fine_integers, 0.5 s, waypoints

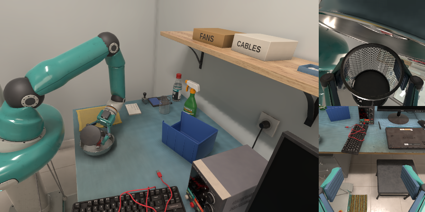R 515 -35 357, 1 88 -47, 100 2 5, 96. L 57 385 76, 66 -63 -40, 56 78 -29, 77. Camera 729 370 602, -79 37 -49, 40 91 5
51494,-3491,35733,-15294,-16111,-9706,9599,5674,38454,7596,4432,20074,-6933,7671

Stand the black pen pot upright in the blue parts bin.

51508,-3509,35729,-15294,-16111,-9712,9600,4775,38678,9263,4524,17824,-8106,6911
